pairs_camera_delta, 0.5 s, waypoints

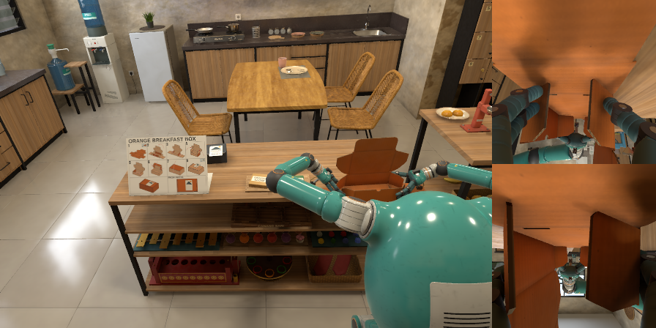R 709 103 1548, -90 35 24, 2 59 -81, 126, tips 0 -84 140, 12 76 145, -12 77 144. L 460 122 1572, 75 59 30, 9 -54 84, 77, tips 0 45 147, 12 -46 149, -12 -51 148. Base. Camera 1813, -6 -84 -54

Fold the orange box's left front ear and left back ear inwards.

R: position x=+0 y=+0 z=+0 rotation rx=+0.1 ry=+0.1 rz=+0.1 grip=-8 thumb thumb_x=+0 thumb_y=+10 thumb_z=+6 index index_x=+0 index_y=-11 index_z=+4 middle middle_x=+0 middle_y=-11 middle_z=+6 | L: position x=+0 y=+0 z=+0 grip=-15 thumb thumb_x=+0 thumb_y=-3 thumb_z=-1 index index_x=+0 index_y=+1 index_z=-2 middle middle_x=+0 middle_y=+6 middle_z=-1 | base forward=+0 left=+0 turn_left=+0.0
